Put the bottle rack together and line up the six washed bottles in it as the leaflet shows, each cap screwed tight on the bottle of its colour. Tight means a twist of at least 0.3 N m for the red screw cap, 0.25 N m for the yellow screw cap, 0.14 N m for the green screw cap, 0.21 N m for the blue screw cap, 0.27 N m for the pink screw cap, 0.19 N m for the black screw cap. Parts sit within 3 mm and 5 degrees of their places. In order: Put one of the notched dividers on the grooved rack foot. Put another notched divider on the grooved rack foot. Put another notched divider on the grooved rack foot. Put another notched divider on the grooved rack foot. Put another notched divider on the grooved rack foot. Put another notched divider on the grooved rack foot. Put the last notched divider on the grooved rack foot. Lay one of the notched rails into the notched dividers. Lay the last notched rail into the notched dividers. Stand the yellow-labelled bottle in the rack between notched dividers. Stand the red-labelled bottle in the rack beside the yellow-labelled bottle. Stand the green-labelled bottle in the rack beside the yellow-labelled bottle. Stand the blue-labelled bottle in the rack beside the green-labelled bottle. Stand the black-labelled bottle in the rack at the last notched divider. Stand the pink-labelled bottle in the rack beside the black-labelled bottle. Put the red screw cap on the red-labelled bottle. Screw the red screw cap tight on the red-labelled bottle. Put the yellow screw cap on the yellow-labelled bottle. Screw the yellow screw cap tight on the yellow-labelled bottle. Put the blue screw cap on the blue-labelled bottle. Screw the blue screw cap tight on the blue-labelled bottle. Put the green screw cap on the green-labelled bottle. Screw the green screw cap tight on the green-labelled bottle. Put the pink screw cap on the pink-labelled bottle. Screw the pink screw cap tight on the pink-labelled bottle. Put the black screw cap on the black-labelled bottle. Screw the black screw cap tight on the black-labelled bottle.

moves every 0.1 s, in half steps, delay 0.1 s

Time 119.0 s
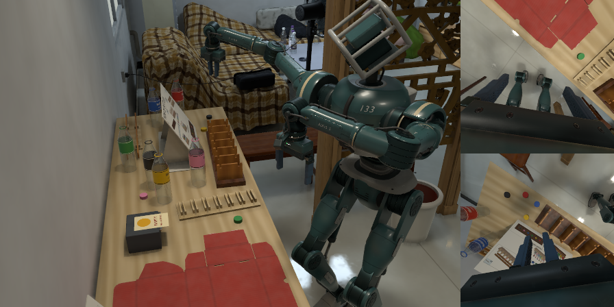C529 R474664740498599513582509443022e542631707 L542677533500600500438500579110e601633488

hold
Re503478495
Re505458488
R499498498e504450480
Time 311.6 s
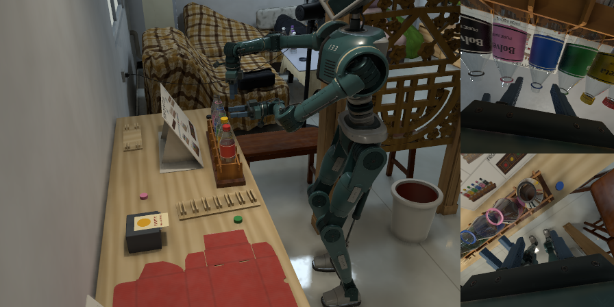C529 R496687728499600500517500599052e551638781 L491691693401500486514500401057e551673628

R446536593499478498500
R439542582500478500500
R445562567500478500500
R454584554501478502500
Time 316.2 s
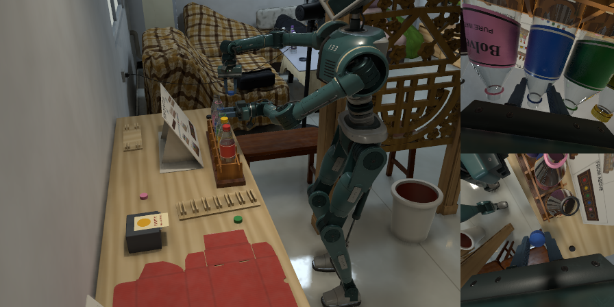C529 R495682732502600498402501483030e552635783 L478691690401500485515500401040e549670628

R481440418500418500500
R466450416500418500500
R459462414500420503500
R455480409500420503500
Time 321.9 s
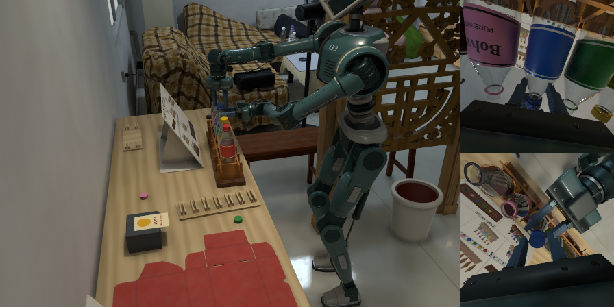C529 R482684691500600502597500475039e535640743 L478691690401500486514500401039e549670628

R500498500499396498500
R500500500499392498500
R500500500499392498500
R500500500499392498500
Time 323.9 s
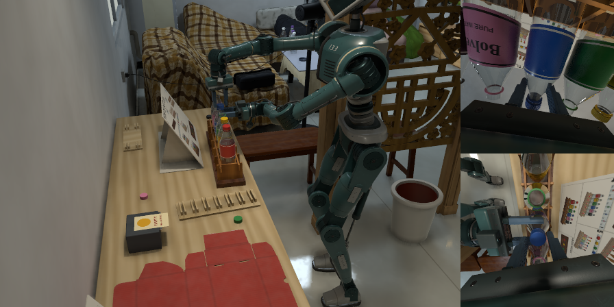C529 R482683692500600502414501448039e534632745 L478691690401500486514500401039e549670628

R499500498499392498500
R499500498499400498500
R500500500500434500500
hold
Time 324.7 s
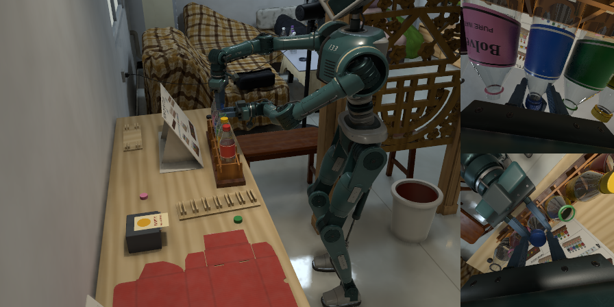C529 R482683691500600501467501406031e534631745 L478691690401500486514500401039e549670628

R498502501502502499492
hold
R500502503500500500492
R500502503500508500500
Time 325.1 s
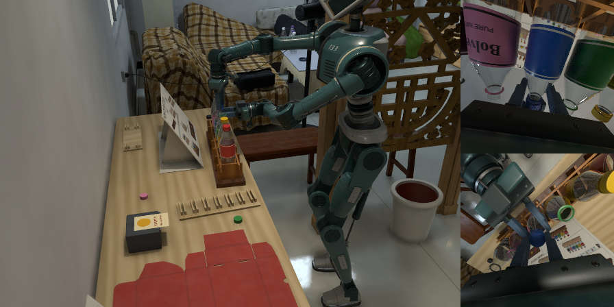C529 R482683691500600501466501406030e534631745 L478691690401500486514500401039e549670628

R500502503500544500500
R500502500502584499500
R500502500503604500500
R500500503501608502500
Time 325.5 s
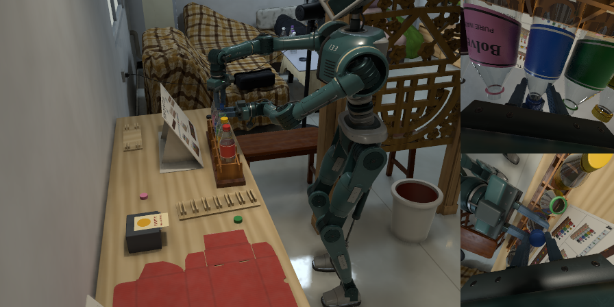C529 R482683691500600501425501434030e534632745 L478691690401500486514500401039e549670628

R500500503501608502500
R500500503503608500500
R498500501503608500500e500510494
R501500502503610500500
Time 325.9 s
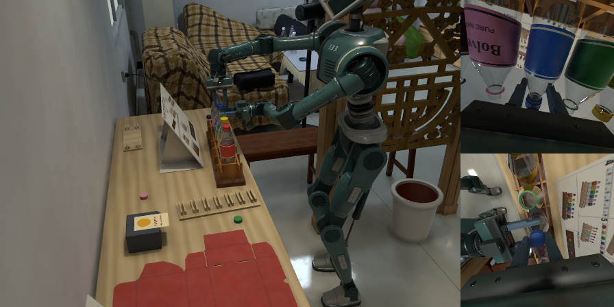C529 R482683691501600501401500515030e534633745 L478691690401500486514500401039e549670628

R500500503504610502500
R500500503504608502500
R500500503503608503500
R500500503503608503500
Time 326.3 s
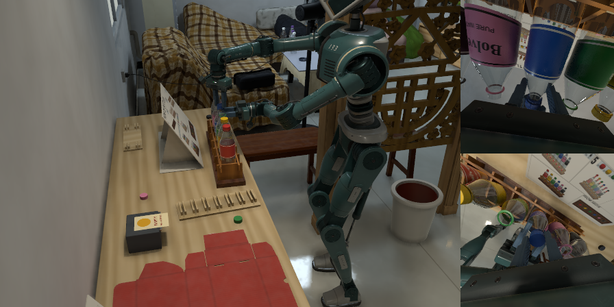C529 R482683691501600501434500575030e534634744 L478690690401500486514500401039e549670628

R500500503504610502500
R500500503504610502500
R501500502504608502500
R500500503504608502500 L499502498
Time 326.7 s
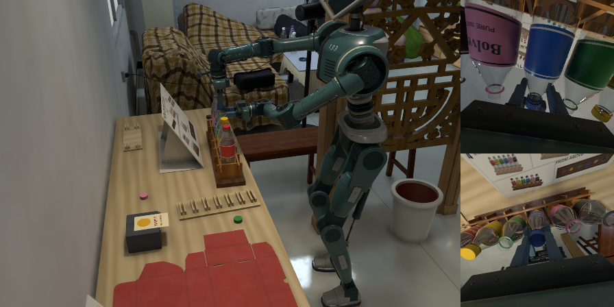C529 R482683691500600500506500600030e534636745 L478690690401500486514500401039e549670628

R500500503504610499500
R501500502504604499500
R500500500503568500500
hold
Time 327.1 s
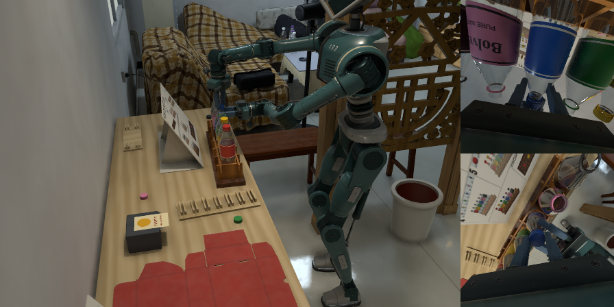C529 R482684691500600501567499574030e534637744 L478690690401499487513500401038e549670627

R498500501502508499500 L500508497500498497504
hold
hold
hold
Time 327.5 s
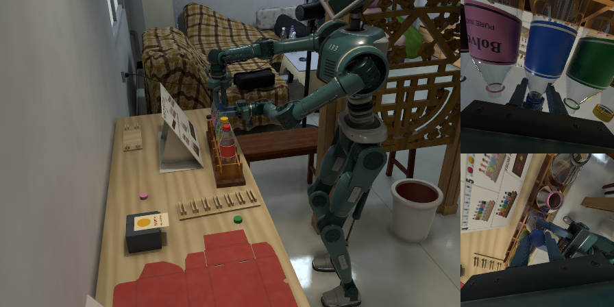C529 R482684691500600501568499573030e534637744 L478690690401499487513500401038e549670627

L500508497499498498504
hold
hold
R498500501502500499512 L500508497500498497517
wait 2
L500498500500498500500
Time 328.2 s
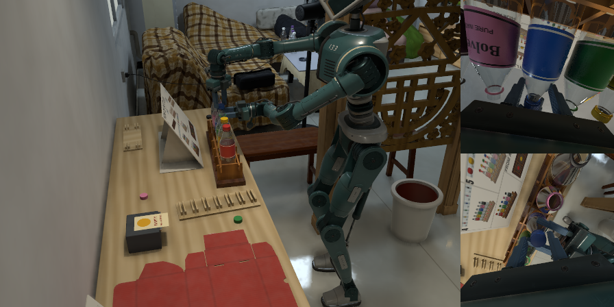C529 R482684692501600502568498573042e534637744 L478691690401500486514500401055e549670627

hold
hold
hold
hold
R503500500498500501500
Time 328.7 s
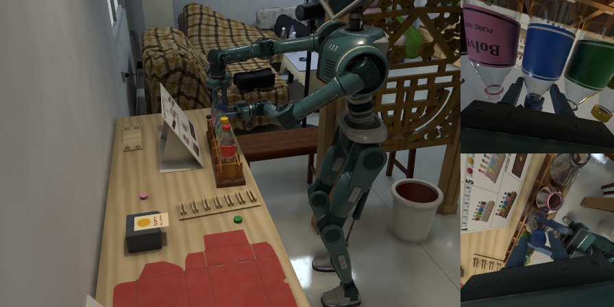C529 R482683691501600502568498573042e534636744 L478691690401500486514500401055e549670628

R503500503497500503495
hold
R500500500
R500500497500500500495
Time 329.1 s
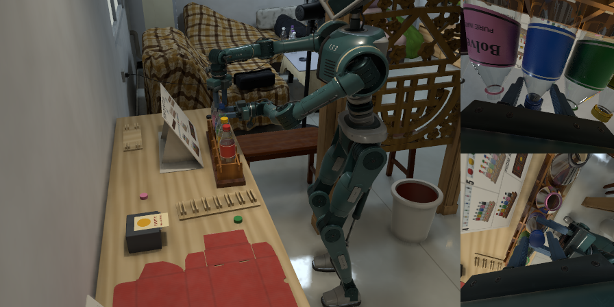C529 R482683692500600501568500573037e535637745 L478691690401500486514500401055e549670628

hold
R500500500500500500495
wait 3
R498498501500500500495
R497498500
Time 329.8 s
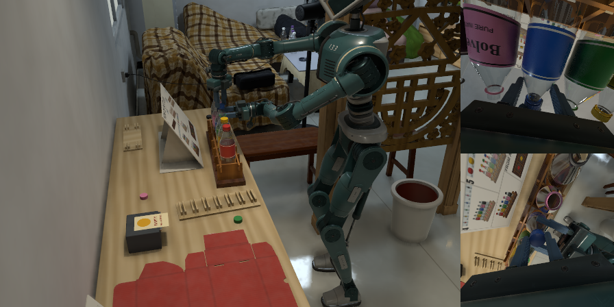C529 R482683692500600501568500573030e535637745 L478691690401500486514500401055e549670628

R497498500
R497500500
R497502500
R499504498500500500512
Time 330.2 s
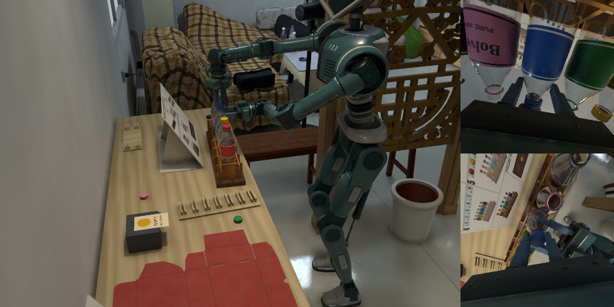C529 R482683692500600501568500573030e534637745 L478691690401500486514500401055e549670628

hold
hold
hold
hold
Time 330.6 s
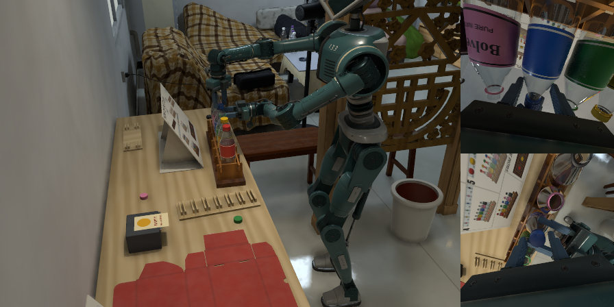C529 R482684692500600501568500573042e534637744 L478691690401500486514500401055e549670628

hold
R501480502 L518500503
R501456502 L538500507
R500424500 L559502507
R500402500 L569502500500500500497
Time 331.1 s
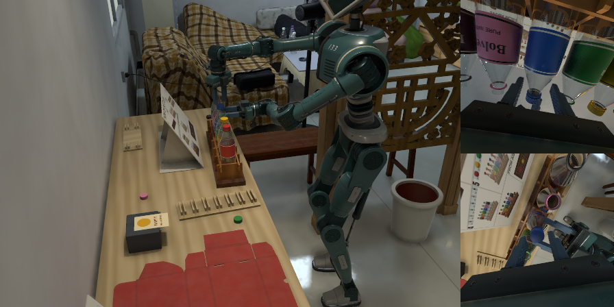C529 R482672692500600501568500573042e534633744 L487691691401501486514500401054e550672627

R500392500e496430490 L575508477500500494500e505516466
R502396499e501418489 L573514450502500487500e505514442
R502416499e504432489 L569522427504498478500e510514420
R500444497e504452489 L565526414506498468500
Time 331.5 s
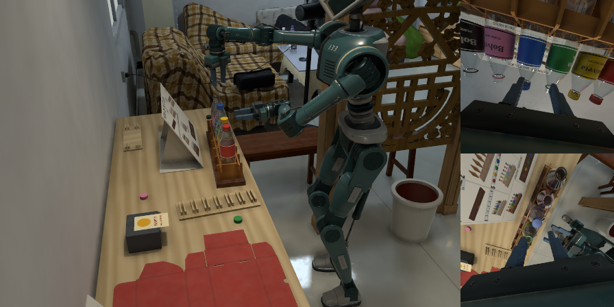C529 R482653692500600501568500573042e534618742 L503694680402513486514501401052e552675616

R500474500 L560528408505498463500
L555528404507498465500
L550528403507500465500
L548528400507500465500
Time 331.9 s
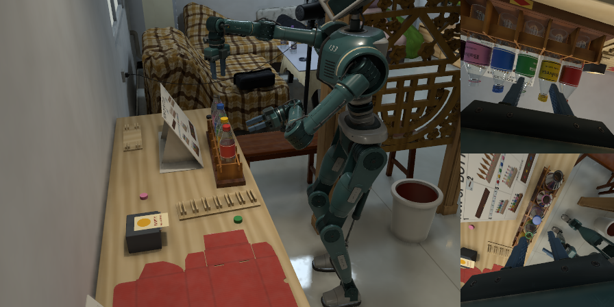C529 R482651692500600501568500573042e534615742 L513699662407535487514501401052e557676595

L541530398505498463500
L535530397505498463500
L527530397505498463500e550450393
L521530394507498465500e555438396
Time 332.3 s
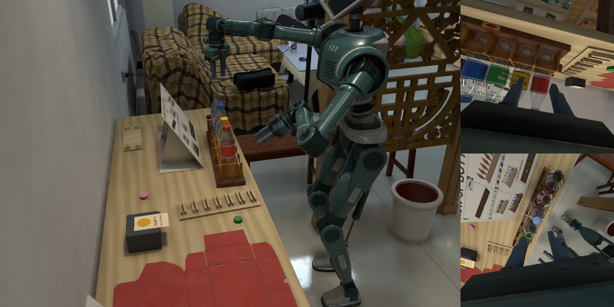C529 R482651692500600501568500573042e534615742 L520706641420559489515501401052e567670572

L510528393507498465500
L503528394505500463500
L494528393505500463500
L487528394505498463500
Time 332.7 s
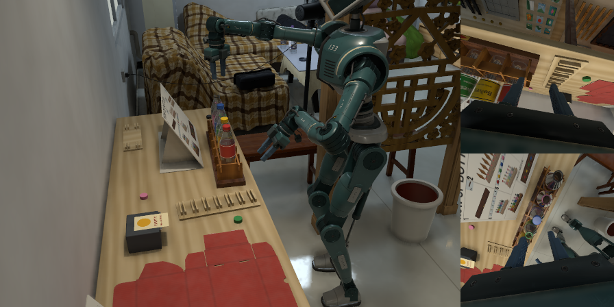C529 R482651692500600501568500573042e534615742 L521712618438578491515501401052e579655554

L479526397507498465500
L473524399507500465500
L467524401505500463500
L461522407505498463500
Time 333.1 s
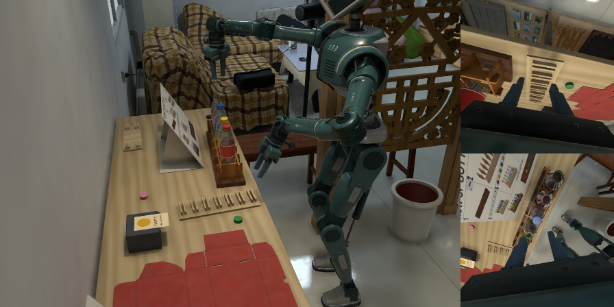C529 R482651692500600501568500573042e534615742 L514718594463593495517501401052e586645547

L455522409504498465500
L452522412505500466500
L451524413507500465500
L451526413505498466500
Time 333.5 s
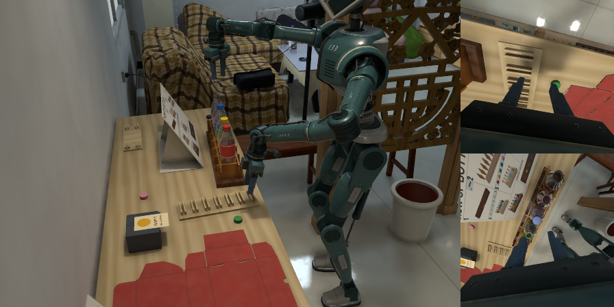C529 R482651692500600501568500573042e534615742 L505722578485599498518501402052e579645550

L453534422503500473500
L459542432501500480500
L475544456
L490538479
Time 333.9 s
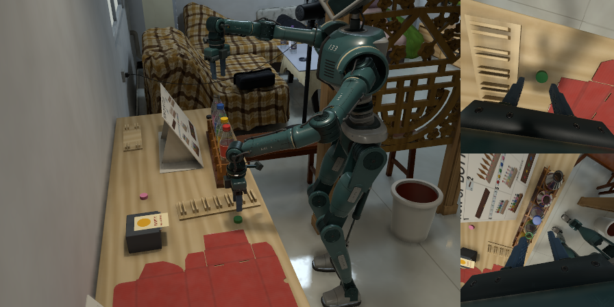C529 R482651692500600501568500573042e534615742 L496729564500600501518501402052e567650559

L499524493
hold
L502502499500500500500
hold
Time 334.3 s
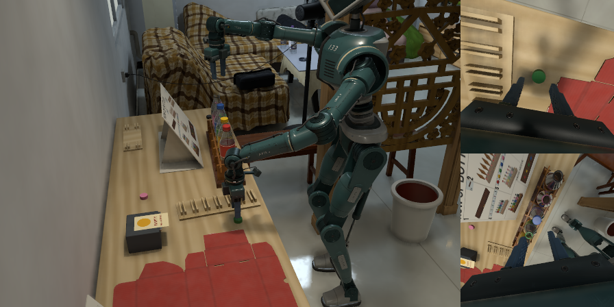C529 R482651692500600501568500573042e534615742 L496733563500600500518500402052e566651560

hold
L503510500
L506522498
L506532498
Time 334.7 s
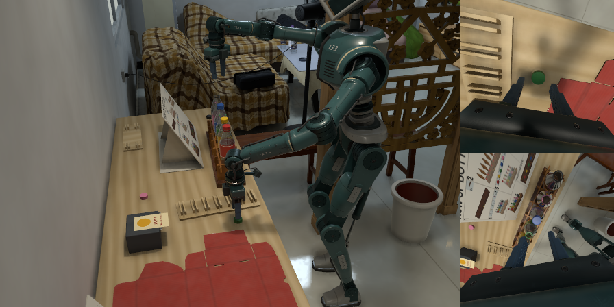C529 R482651692500600501568500573042e534615742 L497735563500600500518500402052e567652561

L504534499
L503532500
L500524500
L498514501
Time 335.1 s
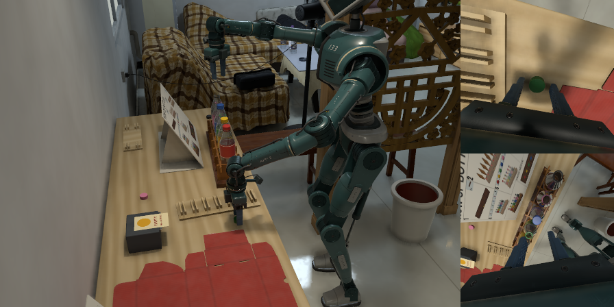C529 R482651692500600501568500573042e534615742 L497741563500600500518500402052e566655563

hold
hold
L502500499500500500460
L502500499500500500460
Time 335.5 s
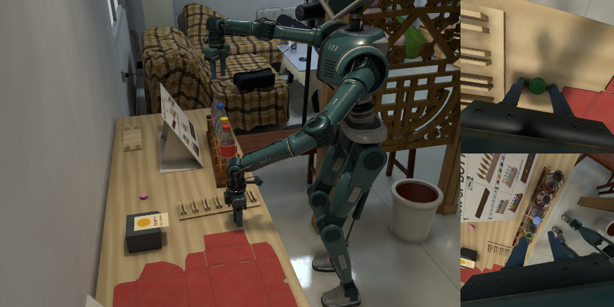C529 R482651692500600501568500573042e534615742 L497742563500600500518500402050e566656563

L500500500500500500460
L500498500500500500460
hold
L500500500
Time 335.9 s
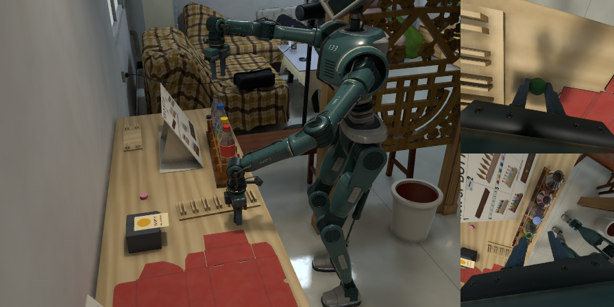C529 R482651692500600501568500573042e534615742 L497742563500600500518500402030e566656563

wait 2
L500482500e498484491
L501462502500496500500
L507442508499476498500
L516434518500454497500
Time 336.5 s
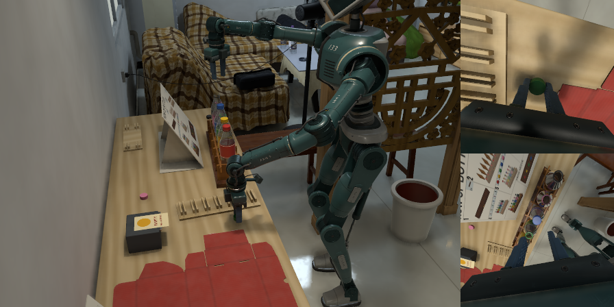C529 R482651692500600501568500573042e534615742 L498735564500600500525500403030e567651560

L521434527500436500500
L527442534500424500500
L530448537502418499500
L530450537502418499500
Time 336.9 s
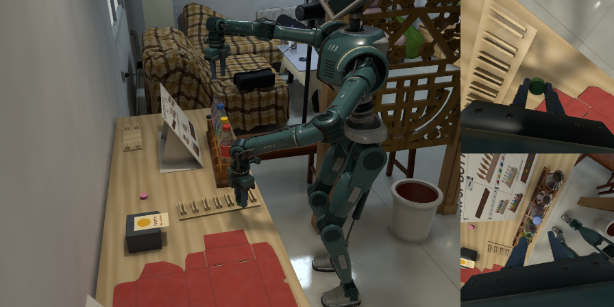C529 R482651692500600501568500573042e534615742 L503722570500600500570500428030e573646553

L531452539500418497500
L531452539500416497500
L533452538500416500500e517478486
L533450538500416500500
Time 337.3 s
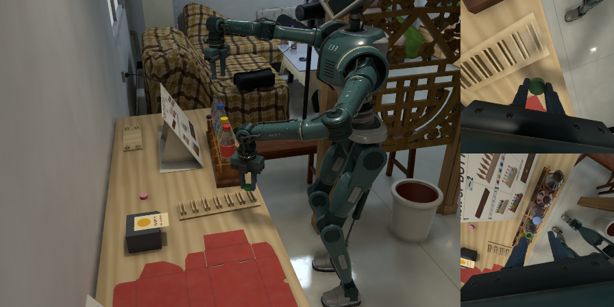C529 R482651692500600501568500573042e534615742 L509713577500600500596500473030e578642550

L531450539502418499500
L531450539500418497500
L531452539500418497500
L530452537499416498500
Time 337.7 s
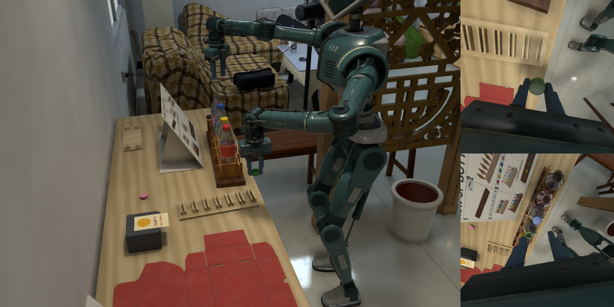C529 R482651692500600501568500573042e534615742 L516702585500600500595500532030e581639548

L530450537500416500500
L531450539500418500500
L531452539502418499500
L531452539500416497500e499486498
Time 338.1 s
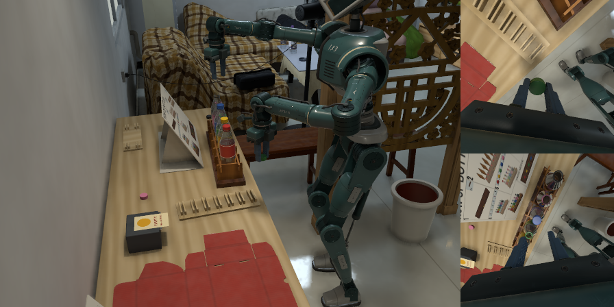C529 R482651692500600501568500573042e534615742 L524691594500600500553500585030e582637547

L530450537499416498500e494484500
L530450537499420498500e493488501
R500500500 L530454535500426500500e493488501
L526454533500436500500e488490505
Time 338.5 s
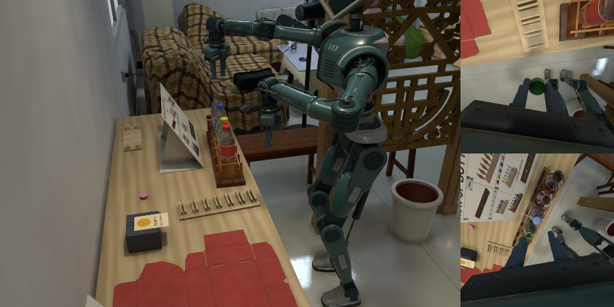C529 R482651692500600501568500573042e534615742 L530680602500600500498500600030e581634547

L524462527502458499500e490490504
L518470524502478499500e491492502
L511484512
L504492505
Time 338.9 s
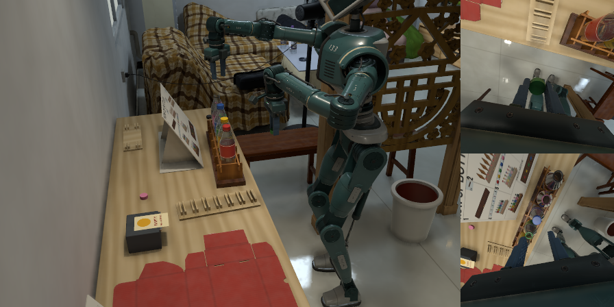C529 R482651692500600501568500573042e534615742 L534674607500600500478500598030e579633548

L500500500
L500500500500498500500
hold
L500500500
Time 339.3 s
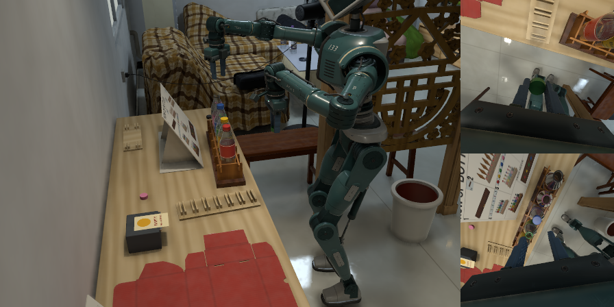C529 R482651692500600501568500573042e534615742 L534674607500600500477500597030e579633548

hold
B501502495
B502505486
B503509475
B504512465
